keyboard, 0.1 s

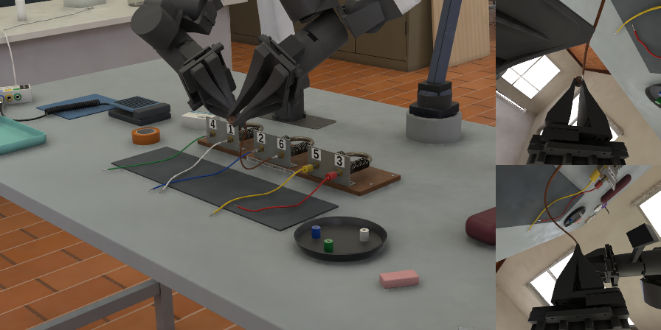R -25 363 1231, 55 39 -74, 81 -46 36, 0. L -31 332 1155, -76 43 -49, 65 59 -49, 11. Camera 1293, -1 33 94, 100 4 0

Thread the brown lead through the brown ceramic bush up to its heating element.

R> a3 f1 s2 j1 L> r1 s2 i1 q1 j1 x3
